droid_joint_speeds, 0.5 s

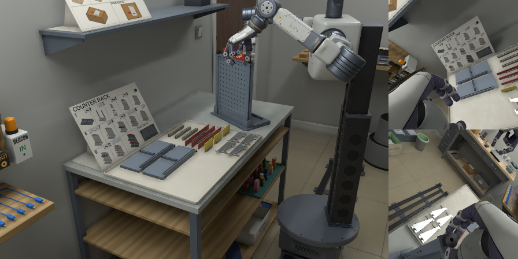R joints 101 31 -86 111 108 -59 -10, 418 33 371, 0 -1 -100, 0 100 -1, 18, tips 14 31 124, 24 64 125, 6 63 125, -10 40 60, -21 40 55. L joints 22 89 11 108 91 -86 15, 450 461 457, 0 0 -100, -100 7 0, 33, tips 15 -23 125, 24 -70 125, 6 -71 125, -10 -40 66, -21 -39 59. Torso joints 773. Base. Camera 364 1865 791, 17 -90 -40, -98 -18 -2

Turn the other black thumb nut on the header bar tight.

[0.34, -0.16, -0.20, 0.38, -0.98, -0.34, 2.40, 0.97, 0.000, 0.000, 0.000, 0.000, 0.000, 0.000, 0.000, 0.000, 0.000, -0.002, 0.003, -0.006, -0.001, 0.003, -0.006, -0.01, 0.03, -0.01, -0.01, 0.02, 0.03, 0.00, 0.66, 0.000, 0.000, 0.000, 0.000, 0.000, 0.000, 0.000, 0.000, 0.000, 0.000, 0.000, 0.000, 0.000, 0.000, 0.000, -0.003, 0.000, 0.000, 0.000]
